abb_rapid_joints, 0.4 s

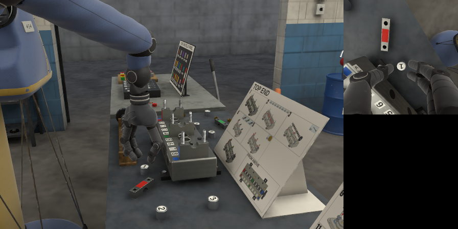R joints 104 65 -124 124 -69 -8 2, 565 -415 73, 1 0 -100, -80 60 -1, 35, tips 0 -30 177, 15 28 178, -15 28 178. Torso joints 743. Base. Camera 561 -1335 513, 10 94 -31, 99 -11 -2
MoveAbsJ [103.9,65.4,-124.3,124.0,-68.8,-7.8,2.4], vmax, fine, tool0;
g_MoveTo 35.2;
Set_thumb [0.0,-29.7,176.9];
Set_index [15.2,28.1,178.2];
Set_middle [-15.2,28.1,178.2];
Set_torso [743.5];
Set_base [0.0,0.0,0.0];

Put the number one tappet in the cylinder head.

MoveAbsJ [102.4,65.2,-124.3,123.3,-67.3,-8.4,1.7], vmax, fine, tool0;
g_MoveTo 35.1;
Set_thumb [0.0,-29.9,177.0];
Set_index [15.2,28.1,178.4];
Set_middle [-15.2,28.1,178.4];
Set_base [0.0,0.1,0.0];
